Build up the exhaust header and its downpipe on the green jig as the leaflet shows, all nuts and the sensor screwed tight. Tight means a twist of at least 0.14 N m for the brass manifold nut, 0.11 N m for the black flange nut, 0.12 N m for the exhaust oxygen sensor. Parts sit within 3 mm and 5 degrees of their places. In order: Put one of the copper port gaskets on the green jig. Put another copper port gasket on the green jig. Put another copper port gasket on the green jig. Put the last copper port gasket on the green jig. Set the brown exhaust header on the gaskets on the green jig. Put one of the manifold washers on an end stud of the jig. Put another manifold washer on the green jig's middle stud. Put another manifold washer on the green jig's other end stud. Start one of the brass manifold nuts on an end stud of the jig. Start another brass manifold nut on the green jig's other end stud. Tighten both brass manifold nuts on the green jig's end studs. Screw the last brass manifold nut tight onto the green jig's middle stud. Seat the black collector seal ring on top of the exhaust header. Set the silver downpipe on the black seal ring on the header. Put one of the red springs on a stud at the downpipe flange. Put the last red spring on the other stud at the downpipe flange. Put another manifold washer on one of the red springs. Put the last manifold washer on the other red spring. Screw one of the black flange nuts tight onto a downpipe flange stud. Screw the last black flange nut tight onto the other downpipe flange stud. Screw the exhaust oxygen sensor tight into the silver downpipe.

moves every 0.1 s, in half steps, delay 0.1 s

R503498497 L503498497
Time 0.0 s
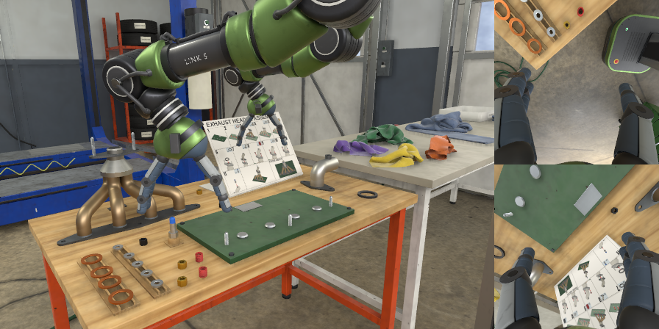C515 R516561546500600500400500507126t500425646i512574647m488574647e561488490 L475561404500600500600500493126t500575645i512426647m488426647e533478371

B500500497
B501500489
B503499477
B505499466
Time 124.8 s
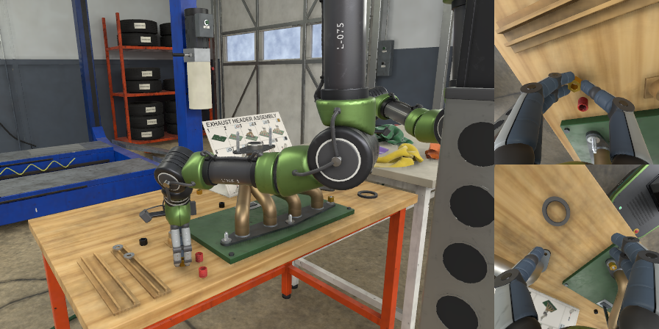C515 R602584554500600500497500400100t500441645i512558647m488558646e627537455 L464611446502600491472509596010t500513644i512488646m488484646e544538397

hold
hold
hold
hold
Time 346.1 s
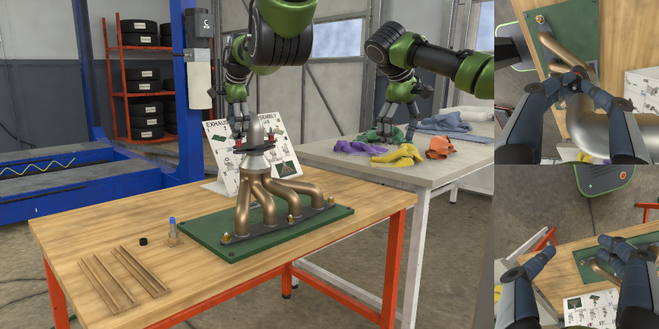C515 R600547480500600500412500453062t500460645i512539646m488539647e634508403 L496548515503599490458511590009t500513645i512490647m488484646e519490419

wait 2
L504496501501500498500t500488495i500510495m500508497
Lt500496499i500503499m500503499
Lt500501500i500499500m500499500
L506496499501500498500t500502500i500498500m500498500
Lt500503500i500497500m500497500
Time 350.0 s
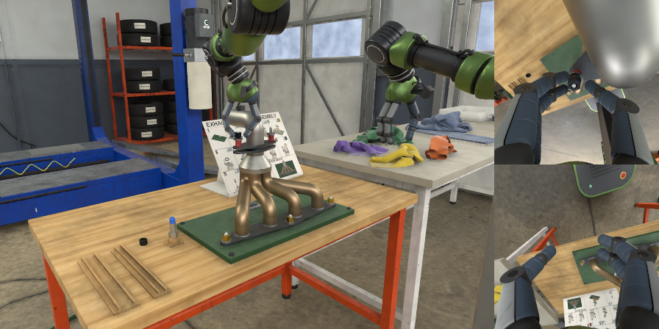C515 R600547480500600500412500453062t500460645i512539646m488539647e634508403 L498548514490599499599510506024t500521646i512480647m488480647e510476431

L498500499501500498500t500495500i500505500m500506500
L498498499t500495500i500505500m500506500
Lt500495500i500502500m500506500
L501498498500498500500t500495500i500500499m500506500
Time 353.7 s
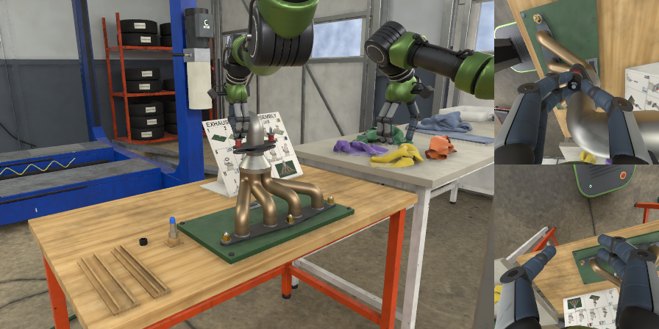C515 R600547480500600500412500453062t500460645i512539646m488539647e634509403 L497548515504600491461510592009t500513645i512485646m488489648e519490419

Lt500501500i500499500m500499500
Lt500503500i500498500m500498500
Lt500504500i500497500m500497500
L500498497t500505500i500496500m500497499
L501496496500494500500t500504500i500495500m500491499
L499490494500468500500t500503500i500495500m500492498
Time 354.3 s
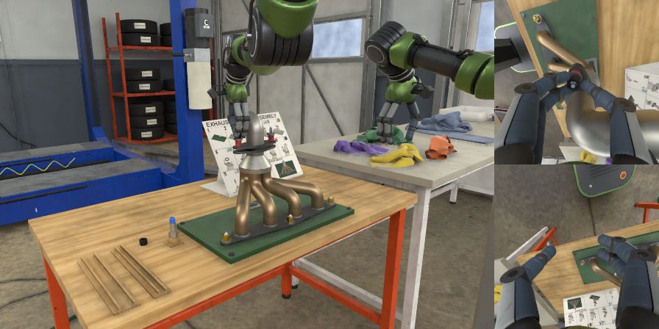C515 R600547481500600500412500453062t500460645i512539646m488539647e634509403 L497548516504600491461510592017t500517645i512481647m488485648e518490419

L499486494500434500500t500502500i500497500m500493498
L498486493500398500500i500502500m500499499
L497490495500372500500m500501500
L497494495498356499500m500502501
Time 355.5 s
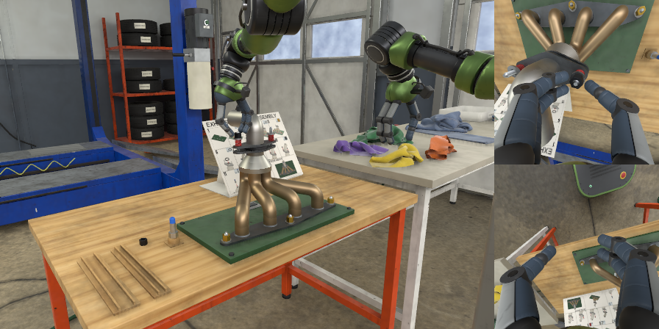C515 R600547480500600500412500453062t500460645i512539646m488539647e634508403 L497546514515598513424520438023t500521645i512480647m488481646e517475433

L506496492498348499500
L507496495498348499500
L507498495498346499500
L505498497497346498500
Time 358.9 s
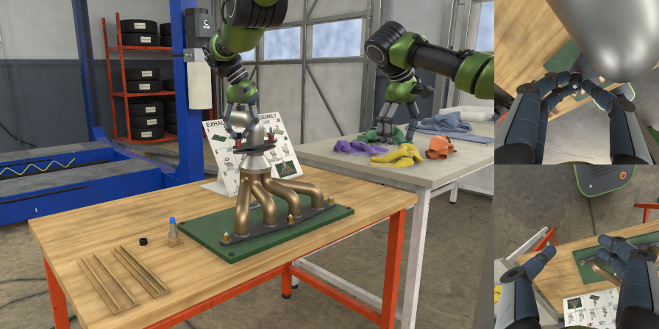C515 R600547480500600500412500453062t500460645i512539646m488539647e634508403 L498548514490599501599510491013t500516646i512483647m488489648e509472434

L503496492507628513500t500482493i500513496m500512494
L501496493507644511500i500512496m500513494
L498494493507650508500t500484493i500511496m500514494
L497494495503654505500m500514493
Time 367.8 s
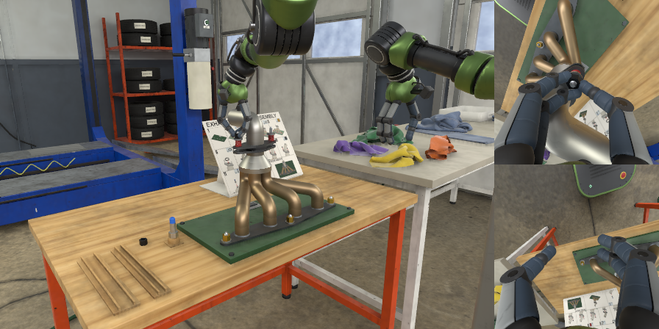C515 R600547481500600500412499453062t500460645i512539646m488539647e634508403 L496548515508600496408509537001t500511643i512484647m488501640e521485425

hold
Lt500479489i500525488
Lt500493497i500509497m500499501
L503500492500502500500t500501500i500499500m500499500
Lt500502500i500498500m500498500
L503498490t500503500i500497500m500496501
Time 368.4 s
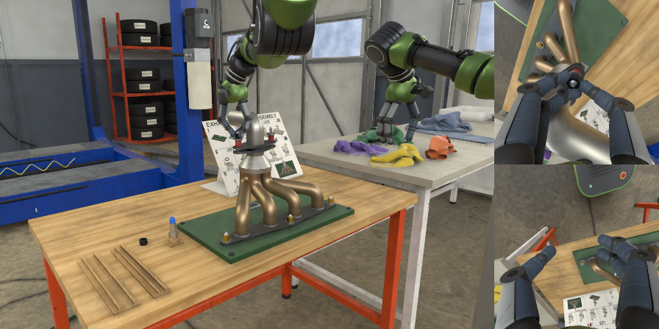C515 R600547481500600500412499453062t500460645i512539646m488539647e634508403 L496548515508600496408509538004t500513644i512482648m488502640e521485425

L502486491t500503500i500497500m500494502
L500472487t500514501i500490499m500476506
L493468467501502496500t500523501i500486499m500466507
L484476442502504491500t500516501m500463505
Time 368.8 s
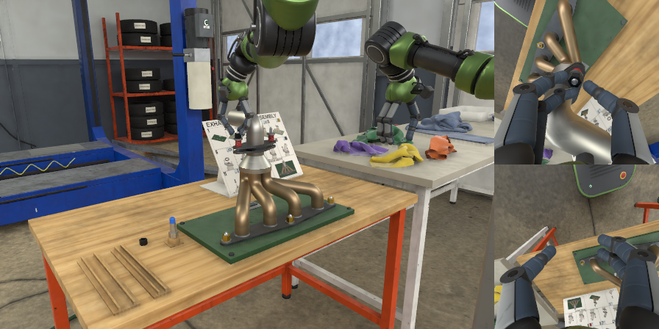C515 R600547481500600500412499453062t500460645i512539646m488539647e634508403 L496546515508600496408509539022t500522644i512476647m488491642e521486425

L466504420501500493500m500478502
L448532414498496496500i500498500m500493501
L443552427497490500500m500502501
L446556450499488504500
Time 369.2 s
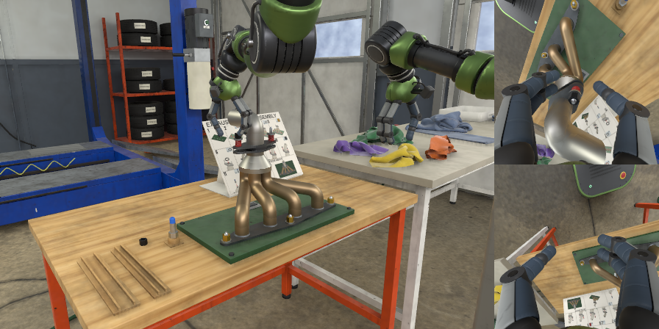C515 R600547480500600500412500453062t500460645i512539646m488539647e634508403 L491546504511599496409512539052t500534645i512467647m488464646e519493416

L463542473m500502500
hold
L493508492500498503500
hold
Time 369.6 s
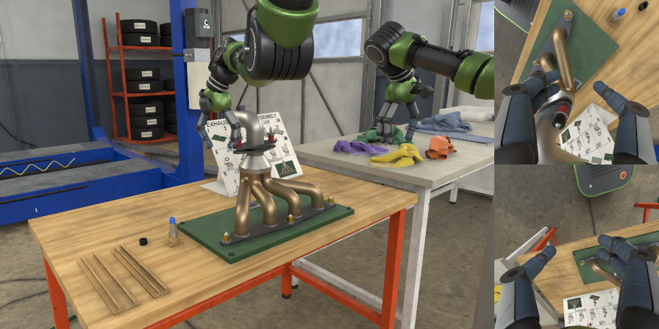C515 R600547481500600500412500453062t500460645i512539646m488539647e634509403 L485553499510599496407510535050t500534645i512467647m488467647e517496411

hold
hold
B501500500
B507500500
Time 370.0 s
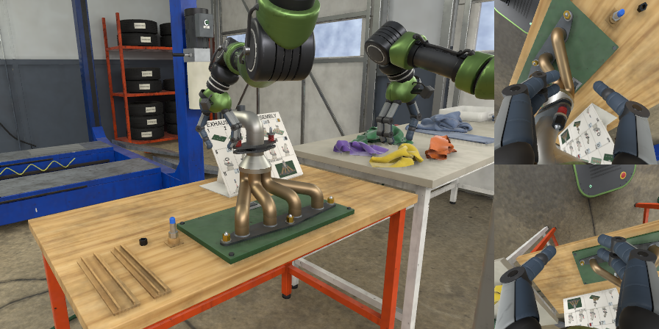C515 R600547480500600500412500453062t500460645i512539646m488539647e634508403 L485553499509600497407510534050t500534645i512467647m488467647e517496411

B519500500
B533500500
B543500500
B548500500
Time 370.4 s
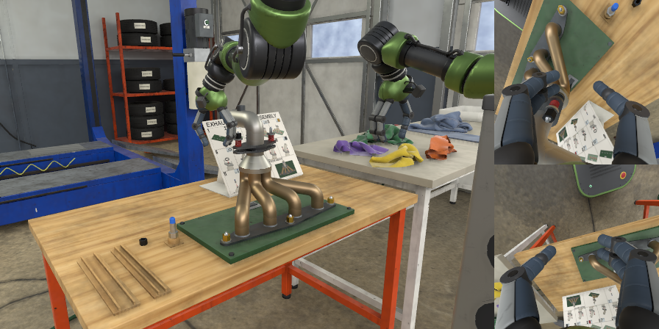C515 R597546485499600500412499453062t500460645i512539646m488539647e630509409 L482552503508600497407509535050t500534645i512467647m488467647e513496416

B548501500
B542501500
B531500500
B516500500
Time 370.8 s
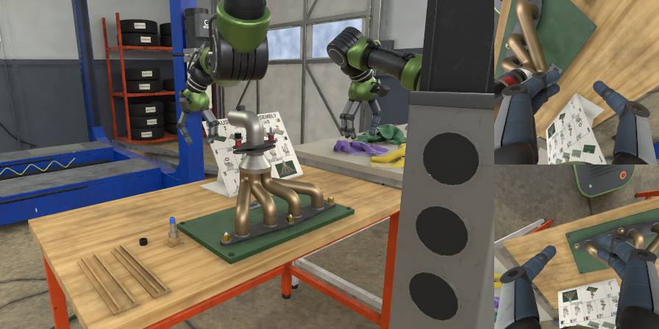C515 R582547503500600499412500453062t500460645i512539646m488539647e618509424 L467554522509599496407510534050t500534645i512467647m488467647e501496431

L509492489
hold
hold
hold
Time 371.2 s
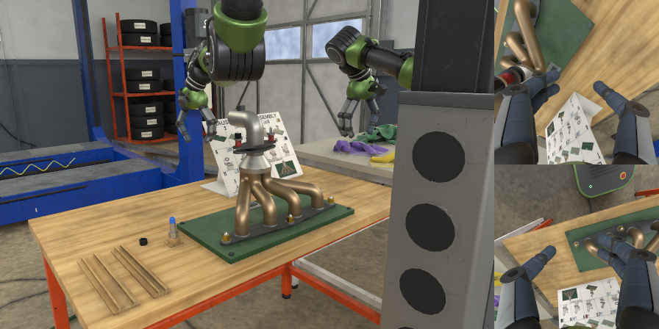C515 R582546503500600500412500453062t500460645i512539646m488539647e616508426 L467553522509600497407509534050t500534645i512467647m488467647e499497433

hold
hold
hold
hold
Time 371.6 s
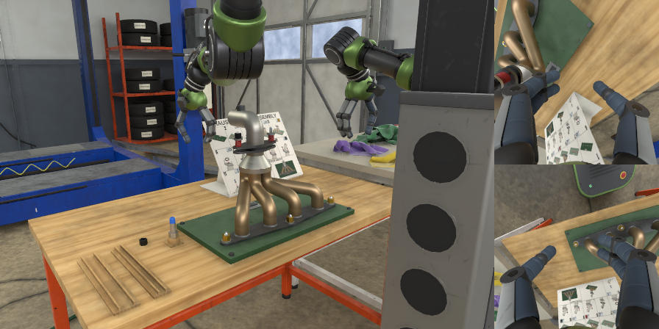C515 R581547504500600499412500453062t500460645i512539646m488539647e615509427 L466554523509600496407510534050t500534645i512467647m488467647e499496435

hold
hold
hold
hold
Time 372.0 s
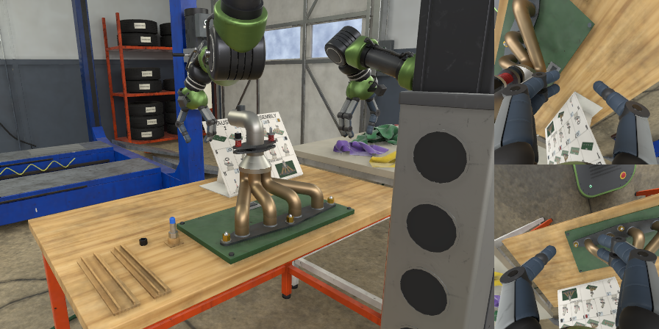C515 R582546503500600500412500453062t500460645i512539646m488539647e615508427 L467553522509600497407509534050t500534645i512467647m488467647e499496434

hold
L488514486500498500500
L478532470500494500500
L458560447499492502500
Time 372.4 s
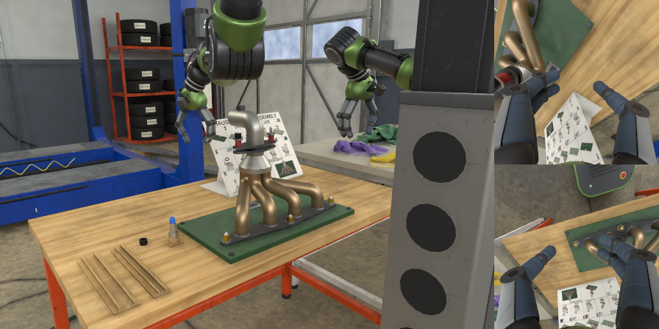C515 R582547504500600500412500453062t500460645i512539646m488539647e615509427 L466554523509600497407510534050t500534645i512467647m488467647e499496434

L442582429500488503500
L425598414500488503500
L416606403500488500500
L412606398500490500500
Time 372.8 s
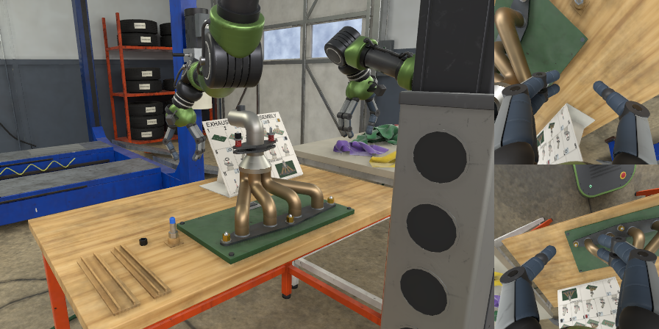C515 R582547504500600500412500453062t500460645i512539646m488539647e615509427 L459564514508600497405509529050t500534645i512467647m488467647e497500428

L412606395500492497500
L416606391501492498500
L420606389
L428606388
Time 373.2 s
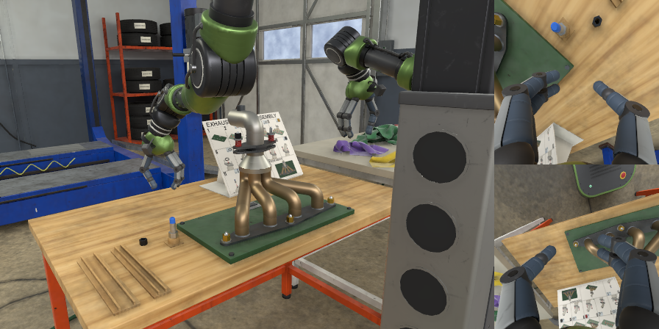C515 R582547504500600500412500453062t500460645i512539646m488539647e615509427 L443583496510599497403511524050t500534645i512467647m488467647e493503420

L439604393502496501500
L453594407
L468576427
L483550451500500503500
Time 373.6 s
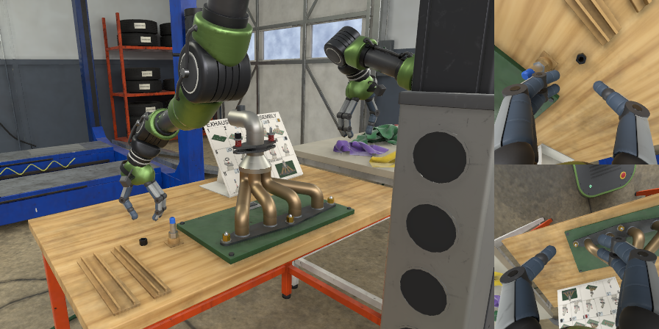C515 R582546504500600500412500453062t500460645i512539646m488539647e615509427 L434599480510599498403511522050t500534645i512467647m488467647e490505414

hold
hold
hold
hold
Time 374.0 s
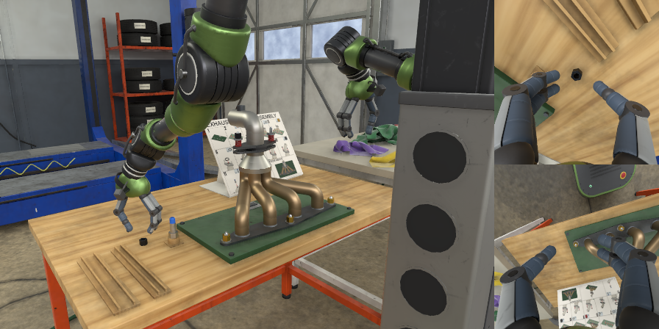C515 R582547504500600500412500453062t500460645i512539646m488539647e615509427 L432604476509600498403510522050t500534645i512467647m488467647e489505412

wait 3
L502498501
hold
hold
L502500501
hold
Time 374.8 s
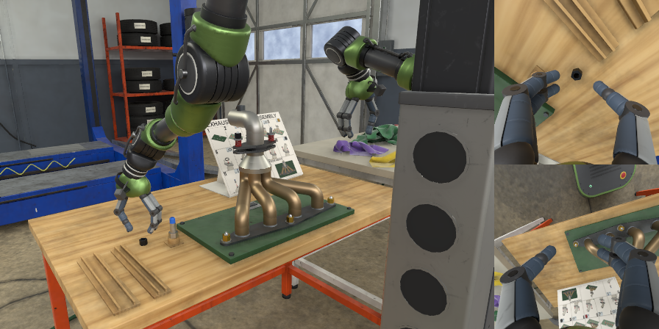C515 R582547504500600500412500453062t500460645i512539646m488539647e615509427 L432604476509600498403509522050t500534645i512467647m488467647e489505412

hold
L501498498
L501500498500502500500t500496501i500505500m500504500
L502514497500516500500m500505500
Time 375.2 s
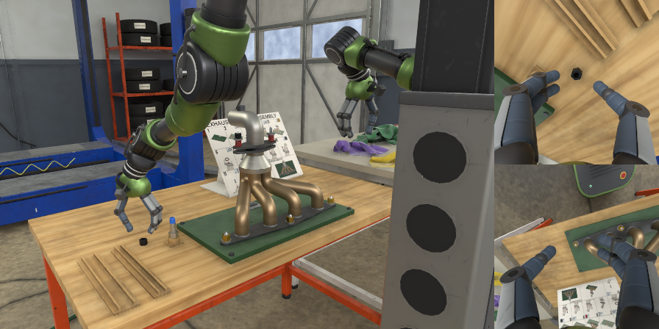C515 R582547504500600500412500453062t500460645i512539646m488539647e615509427 L432604476509600498403509522050t500534645i512467647m488467647e489505413

L502532497501530498500t500495500i500506500m500505500
L501540496501534498500t500494500i500506500m500505500
L500542497502528501500t500494500i500506500m500505500
L501532498502518501500t500495500i500506500m500505500
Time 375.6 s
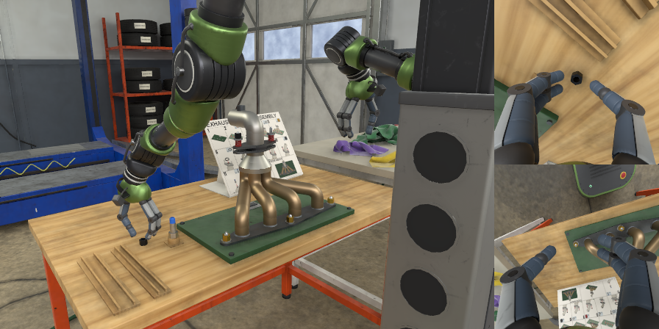C515 R582547504500600500412500453062t500460645i512539646m488539647e615509427 L432609476510599496407510535037t500528646i512474647m488473647e488504414

L501524498t500494500i500506500m500505500
Lt500494500i500506500m500505500
L501506498t500495500i500506500m500505500
Lt500495500i500506500m500505500
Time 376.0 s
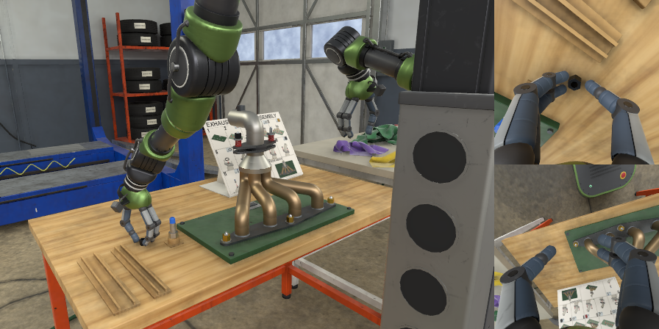C515 R582547504500600500412500453062t500460645i512539646m488539647e615509427 L432612476509600496409509541024t500521646i512481647m488479647e485502417

Lt500495500i500506500m500505500
Lt500495500i500506500m500505500
Lt500495500i500506500m500505500
Lt500500499i500503500m500501500
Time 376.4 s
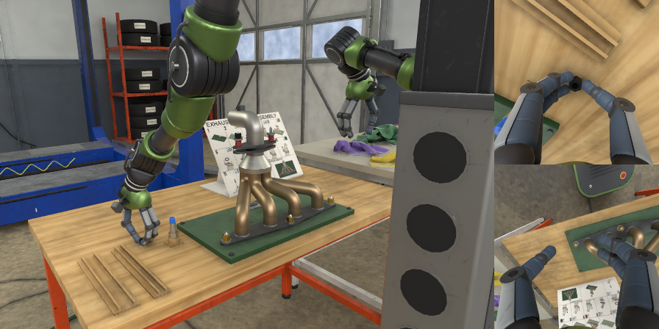C515 R582547504500600500412500453062t500460645i512539646m488539647e615509427 L432612476508600497409509541013t500516646i512487647m488484647e485502417

Lt500496498i500504498m500504498
Lt500491496i500507496m500508497
L502498497t500487495i500509496m500510496
L501490498
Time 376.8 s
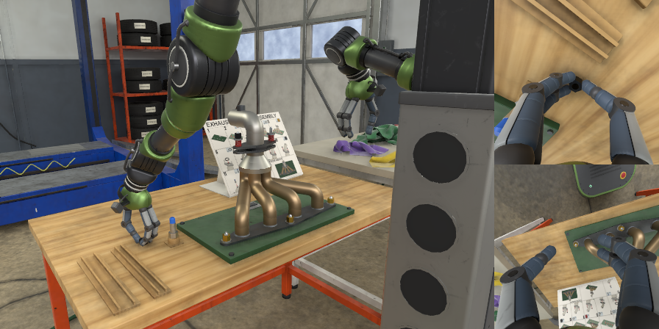C515 R582547504500600500412500453062t500460645i512539646m488539647e615509427 L432613476509600496409509541010t500515645i512490646m488485646e485502417

L501480498
L501468498m500510496
L501462498
L501468498
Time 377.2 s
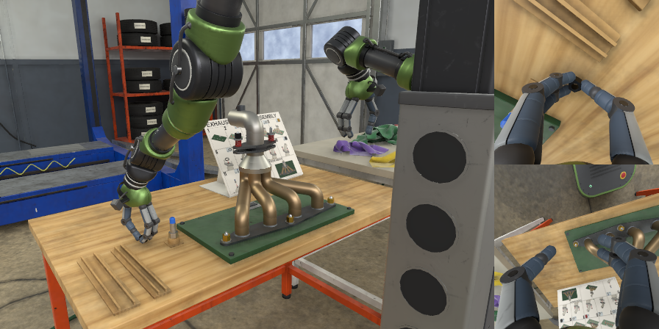C515 R582547504500600500412500453062t500460645i512539646m488539647e615509427 L432610476509600496409509541009t500514644i512490646m488485646e487504415

hold
L501490498
hold
hold
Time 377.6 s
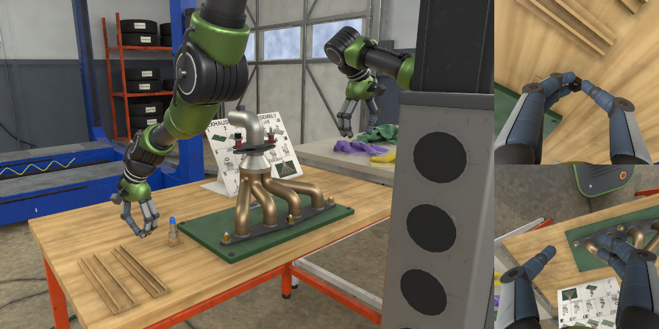C515 R582547504500600500412500453062t500460645i512539646m488539647e615509427 L432607476509600496409509541009t500514644i512490646m488485646e489505412

hold
R501498498
R501488498e500490500 L501488498e498488503
R501472498e500474500 L501472498e498472503
R501456498e500456500 L500454500e499454502
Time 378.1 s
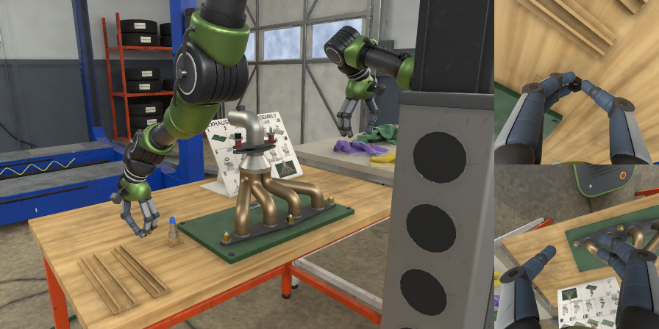C515 R582546504500600500412500453062t500460645i512539646m488539647e615508427 L432607476509600496409509541009t500514644i512490646m488485646e489505412

R501448498e500446500 L501446498e498444503
R502450497e500448500 L501448498e498446503
R502464497e500464500 L501462498e498462503
hold
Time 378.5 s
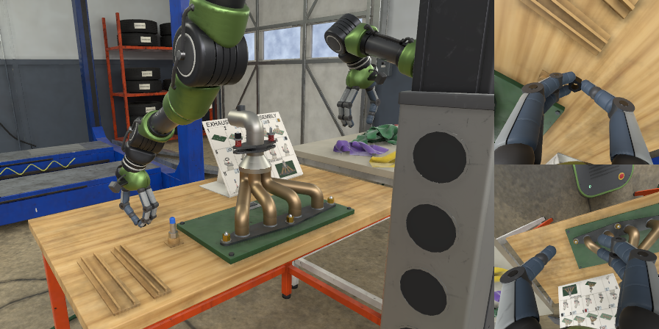C515 R582539504500600500412500453062t500460645i512539646m488539647e615501427 L432599476509600496409509541009t500514644i512490646m488485646e489498412

hold
hold
hold
hold
L511480499501488498500
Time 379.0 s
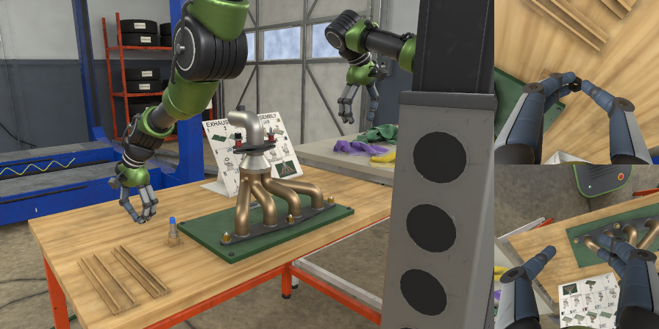C515 R582537504500600500412500453062t500460645i512539646m488539647e615499427 L432597476509600496409509541009t500514644i512490646m488485646e489496412

L526460500501472496500
L552450502503440492500
L578450508504412488500
L598460511507386488500
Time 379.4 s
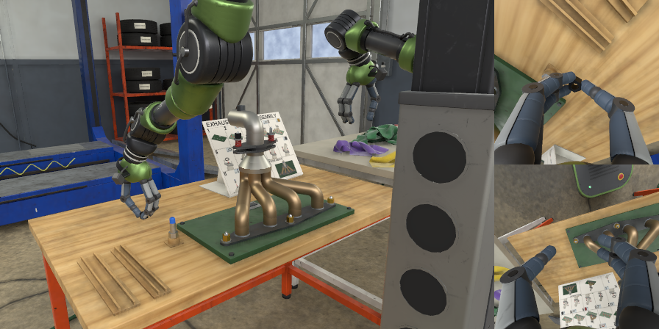C515 R582537504500600500412500453062t500460645i512539646m488539647e615499427 L435593476511599498405511529009t500514644i512490646m488485646e492497409

L609468514507374488500
L613474518507366491500
L616476517508364493500
L618474521508364493500
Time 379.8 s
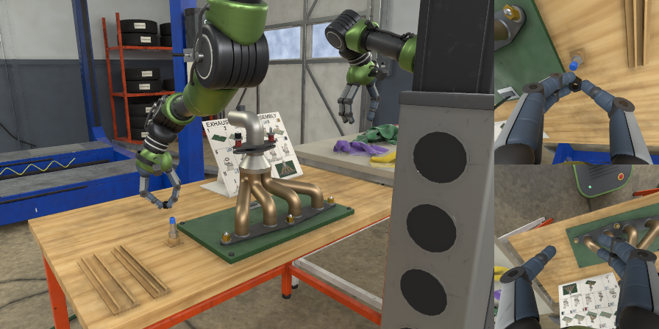C515 R582537504500600500412500453062t500460645i512539646m488539647e615499427 L449588478515598509404517478009t500514644i512490646m488485646e498499407

L620472523507364495500
L620468525507366495500
L620464528505366497500
L621458531504366498500
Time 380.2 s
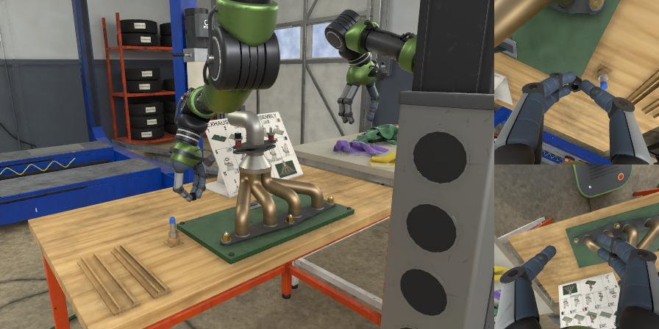C515 R582537504500600500412500453062t500460645i512539646m488539647e615499427 L467584482506597523443522421009t500514644i512490646m488485646e503500407

L621454534502366497500
L620448538500368497500
L619444540501368496500
L615440545499368494500
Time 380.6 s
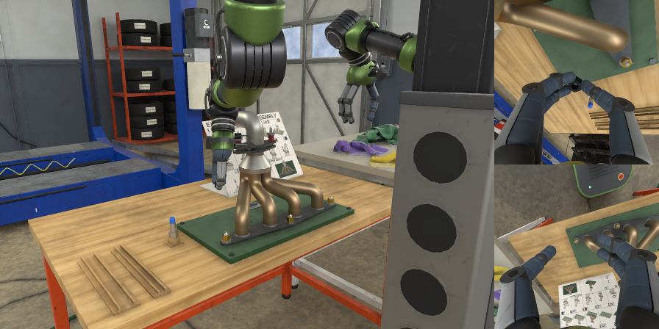C515 R582537504500600500412500453062t500460645i512539646m488539647e615499427 L487577488486596523518525405009t500514644i512490646m488485646e507499409

L611436549501368493500
L606432553501368493500
L602430557502368491500
L597426561503368490500
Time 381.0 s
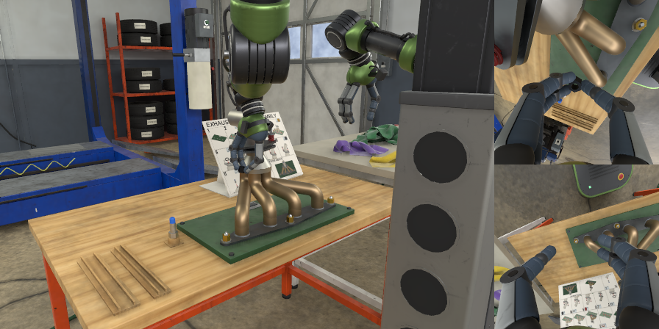C515 R582537504500600500412500453062t500460645i512539646m488539647e615499427 L503567496476596510575525439009t500514644i512490646m488485646e509497415

L591424569506368489500
L580422573506366489500
L569420580507366491500
L555420586510366490500
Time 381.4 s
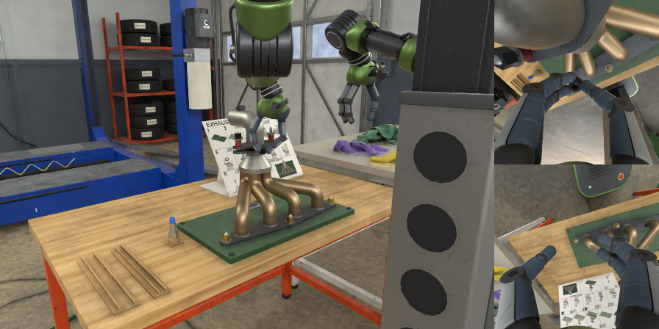C515 R582537504500600500412500453062t500460645i512539646m488539647e615499427 L515558504476597496597523494009t500514644i512490646m488485646e512495422

L542420592512368491500
L522422599515372491500
L504426602515378494500
L490436594517394495500
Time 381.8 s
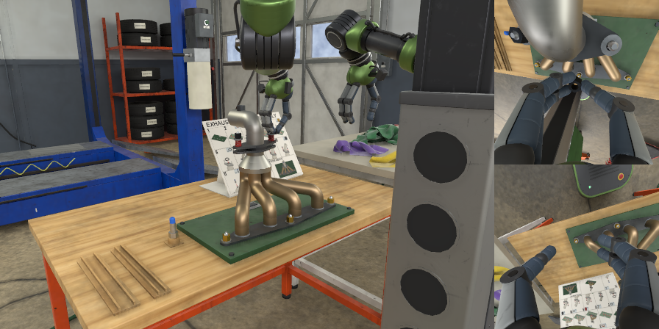C515 R582537504500600500412500453062t500460645i512539646m488539647e615499427 L524546517486598487578519560009t500514644i512490646m488485646e514491429

L483450580514416498500
L485468552511446499500
hold
L495492506
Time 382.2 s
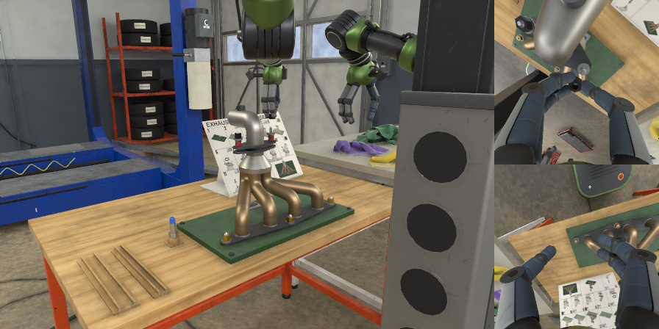C515 R582537504500600500412500453062t500460645i512539646m488539647e615499427 L523537532496599489535512593009t500514644i512490646m488485646e515486436

hold
hold
L500498497
hold
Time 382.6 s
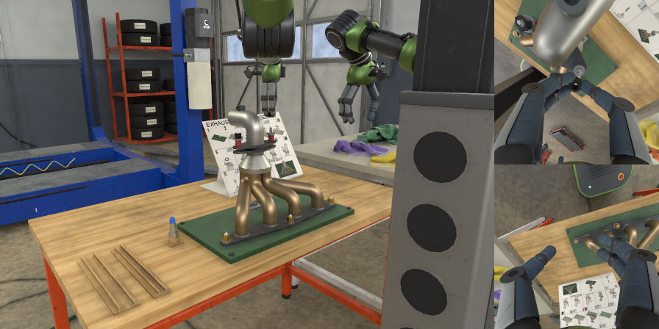C515 R582537504500600500412500453062t500460645i512539646m488539647e615499427 L522535534497600491527509596009t500514644i512490646m488485646e515486436

hold
hold
L499498494
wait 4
L500516500499500502500t500488495i500509496m500513495
L500532503500500503500t500487495i500510496
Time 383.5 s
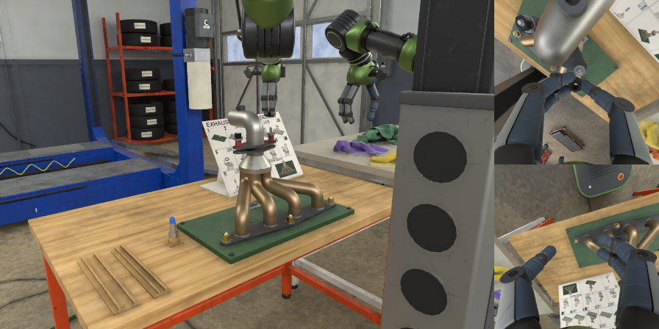C515 R582537504500600500412500453062t500460645i512539646m488539647e615499427 L522535534497600491527509596009t500514644i512490646m488485646e515486436

L502542501
L500542500
L500534497
L500526497
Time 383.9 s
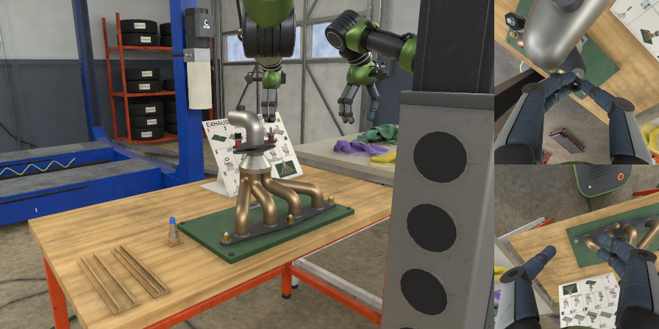C515 R582537504500600500412500453062t500460645i512539646m488539647e615499427 L522540535496599491527510596009t500514644i512490646m488485646e515486437

L498524496
L500524497
L500522497
L500516497500506500500
